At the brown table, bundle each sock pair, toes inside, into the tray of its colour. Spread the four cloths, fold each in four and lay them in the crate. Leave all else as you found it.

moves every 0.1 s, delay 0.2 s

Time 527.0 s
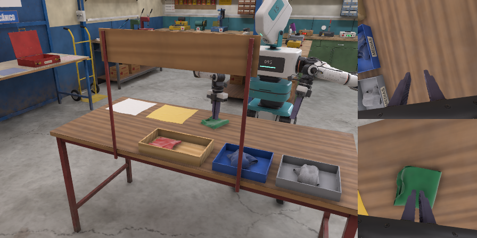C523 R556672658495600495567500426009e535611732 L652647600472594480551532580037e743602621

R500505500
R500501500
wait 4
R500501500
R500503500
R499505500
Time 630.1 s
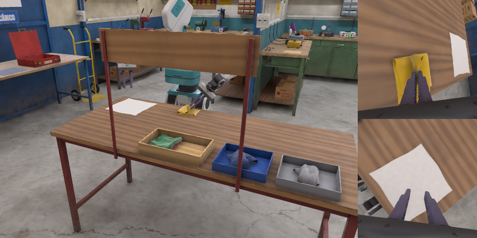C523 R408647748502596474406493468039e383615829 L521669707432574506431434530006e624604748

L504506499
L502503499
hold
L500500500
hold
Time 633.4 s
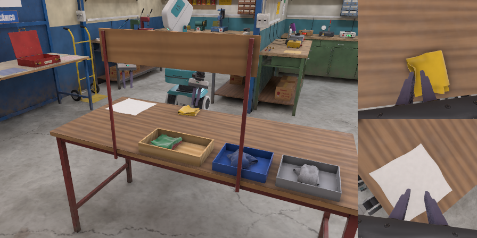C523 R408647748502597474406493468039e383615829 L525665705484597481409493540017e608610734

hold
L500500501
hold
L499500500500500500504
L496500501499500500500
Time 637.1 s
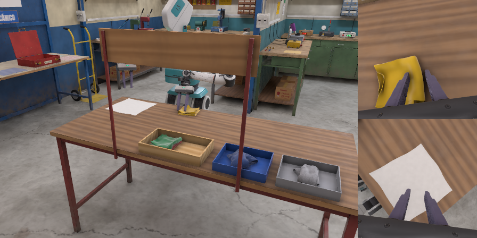C523 R407647748502596474406493468039e383615829 L504677711484585449408506539037e588626729

L503503500501500499490
L503503499501500499493
L504504499
L504504499501500500493
L505503499501500500493
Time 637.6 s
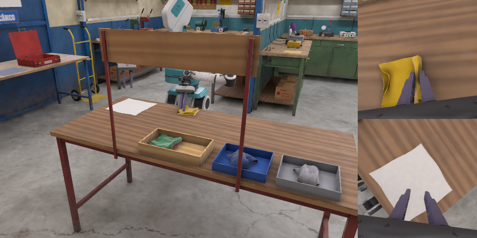C523 R407647748502596474406493468039e383615829 L506677711485585449408507539013e589626729

L504504499
hold
L502504500
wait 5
L502498499500500500500
L505494498
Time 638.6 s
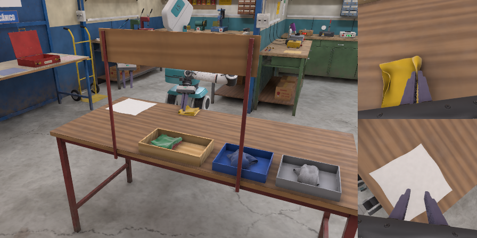C523 R407647748502596474406493468039e383615829 L507677710484585449408506539005e591625730

L507488496501499501500
L507482494501499502500
L507477492500500502500
L507474491500501503500
L507474490500500503500
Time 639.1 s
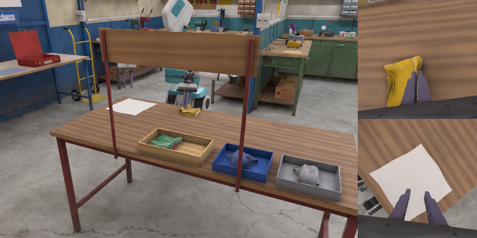C523 R408647748502596474406493468039e383615829 L510671708483585450408504538004e594622730

L506475489500500502500
L504474487
L503474485
L502473483499500500500
L501473481
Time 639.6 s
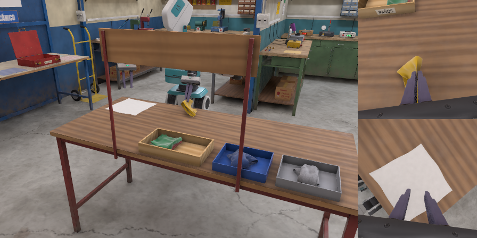C523 R408647748502596474406493468039e383615829 L513656702479584450408501539004e600615730

L500474479499500500500e498486495
L498475478499501501500e498488496
L498477477
L498481477499500500500
L498485477498500500500
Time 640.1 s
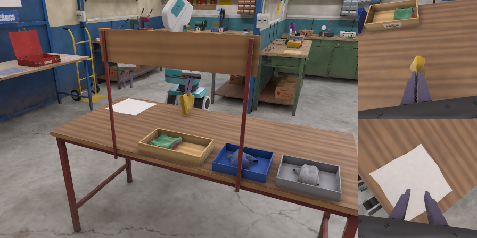C523 R407647748502596474406493468039e383615829 L513642691478583449408500540004e599608728

L499488476
L501492475499500500500
L501496475498501499500
L501497475497501498500
L501497475498500497500
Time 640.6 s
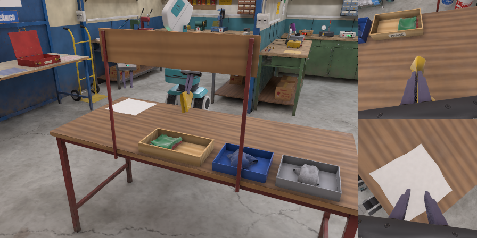C523 R408647748502596474406493468039e383615829 L512635677478582448408501540004e596606726

L501498474498500497500
L501498473498501498500
L502498473498501498500
L501498473498500497500
L501498471498500497500
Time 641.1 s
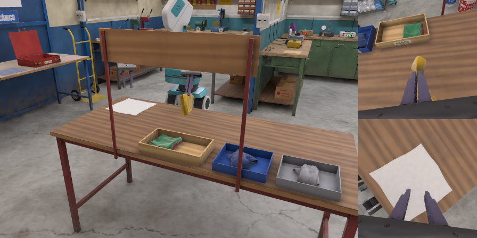C523 R407647748502596474406493468039e383615829 L513634663481581445409507541004e592605724

L502498470497501498500
L502498470497501498500e491494496
L501499470498500498500
L501499469498500497500
L502499468497501497500
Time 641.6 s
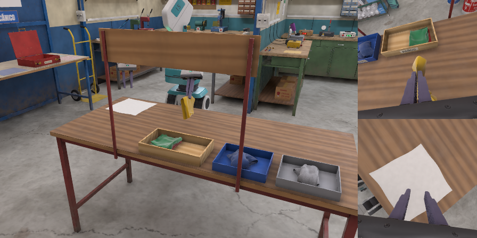C523 R408646748502596474406493468039e383615829 L513633646485580442410513542004e585604721

L502498468497501498500
L502499468498500498500
L501499470498500498500
L501499474498501498500
L502500480498500498500
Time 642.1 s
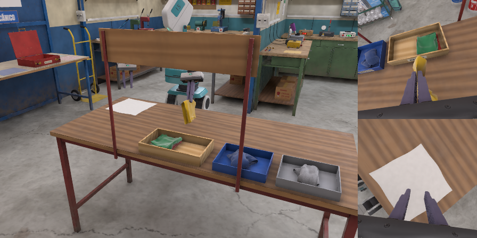C523 R408647748502596474406493468039e383615829 L514633629488579440411519542004e575601718

L501499486
L500499493
hold
hold
L500500500
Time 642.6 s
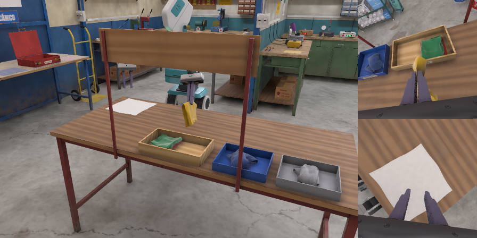C523 R407647748502596474406493468039e383615829 L514632620490578439412521542004e568599717

hold
hold
hold
hold
hold
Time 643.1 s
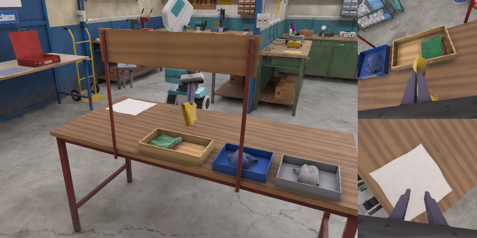C523 R408647748502596474406493468039e383615829 L514632620490578439412521542004e568599717

hold
hold
hold
hold
hold
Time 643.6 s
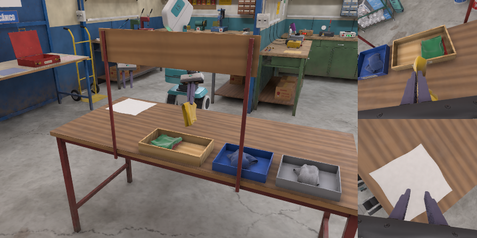C523 R408647748502596474406493468039e383615829 L514632621490578439412521542004e568599717

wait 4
L502500500 B500500499
R499500501 L503500501 B501500498
R499500502 L503500502 B502500496
R498500502500501500500 L505500502 B502500494
R498500503 L507500502500499500500 B503500493
R498500503 L510500503 B504500491
R498500502 L513500504500499500500 B504500489
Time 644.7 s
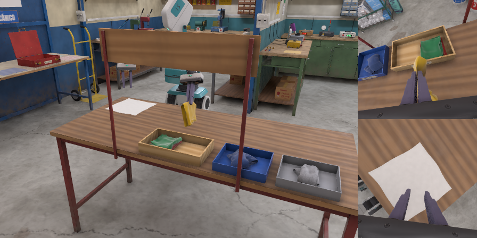C523 R406647750502596474405493470039e382614831 L513632620489578439412521543004e568600716

R498500502501501500500 L515500504500498500500 B504500488
R498500503 L518500505500498500500 B505500487
R498500502500501500500 L520501506501498500500 B506500485
R498500502 L522501506501497500500 B507500484
R498500503 L524499506500497500500 B507500483
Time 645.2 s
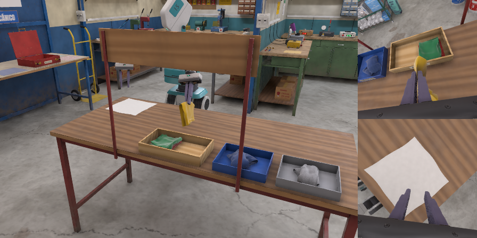C523 R400647754500597474403493475039e381614836 L511632621488578439413521544004e570601713

R498500503500501500500 L527500506500497500500e524497505 B507500482
R499500502 L530500507500496500500e525499506 B508500480
R499500502 L531499507500496500500e525500507 B508500479
R499500502 L532501508501496499500 B508499479
R499500502 L534500508500496499500 B509499478
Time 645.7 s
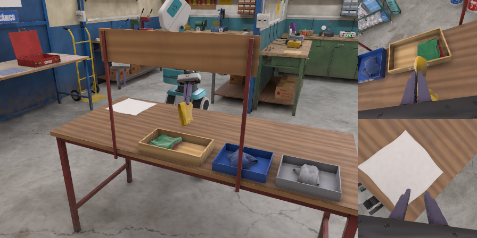C523 R392647760498597474402493483039e379614843 L509632620488578439413521544004e572601708

L535500508500496500500 B509500477
R500501501500501500500 L537501507501496500500 B509500477
L539500507501496500500 B509500477
L539500509500495500500 B510500476
R499500501 L539500509500495500500 B510500476
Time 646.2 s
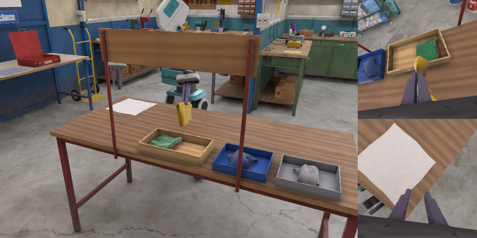C523 R383647767496597474401493492039e378614852 L507632620488578439413522545004e574601703

L539501508501495500500 B510500476
L539500508501495500500 B509500477
L539499508500495500500 B509500477
L539500508500496500500 B509499477
L538500508500496499500 B509499477
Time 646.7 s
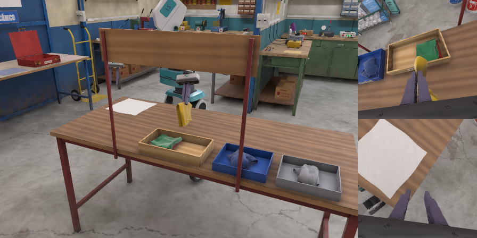C523 R375647775493597475400493502039e378614860 L507632620487578439413521545004e577598701

L537500508500495499500 B509500478
R500500499 L538500507501495500500 B508500479
R501500497 L537501507501496500500 B508500479
L535500508500496500500 B508500480
R500500499500499500500 L533500507500496500500 B508500481
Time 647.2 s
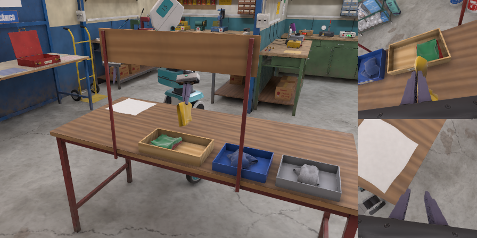C523 R368647783491597476401493510039e378614867 L508632620488578439413522545004e578592701

R500500498 L532500506501496500500e518491519 B507500483
R501500497 L531500506501496500500e516493518 B506500484
R501500497 L529500505500496500500e515492518 B506500485
R500500498500499500500 L526500505500497500500e514494517 B505500487
R500500497 L523500505500497500500e512493516 B505500488
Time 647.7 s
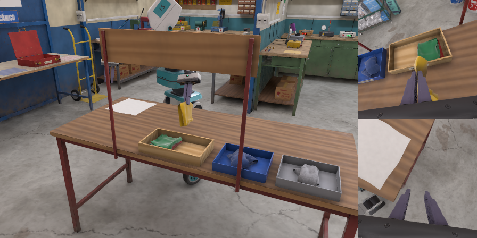C523 R363647789490597476402493516039e378614872 L509632620488578439413521545004e579586704

R501500497 L522500505500497500500e510494514 B504500489
R500500497 L519500504500498499500 B504500491
R500499497500499500500 L516499503500498500500 B503500493
R501500497 L514500502501498500500 B502500494
R501500497 L511500502 B501500496
